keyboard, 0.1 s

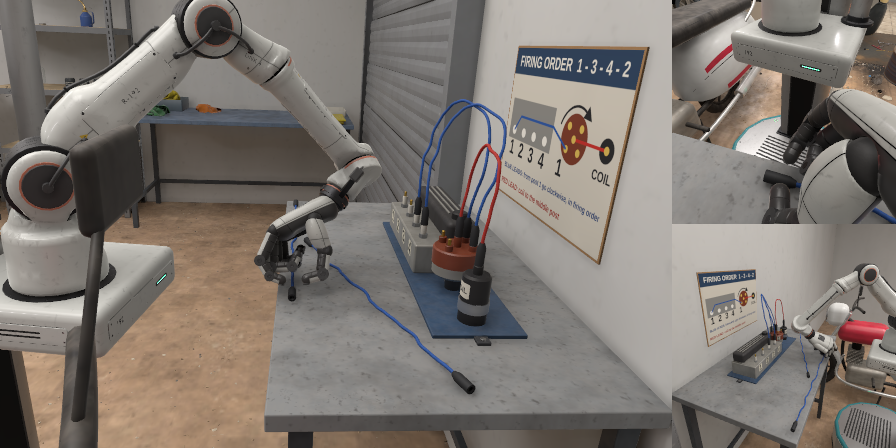R -65 452 915, 4 85 -53, -100 1 -6, 14, tips 24 41 154, 25 92 157, 9 62 105, -14 57 94, -30 55 84. Base. Camera 474, 1 33 94, 100 -4 0

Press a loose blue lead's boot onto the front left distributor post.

> f1 x1
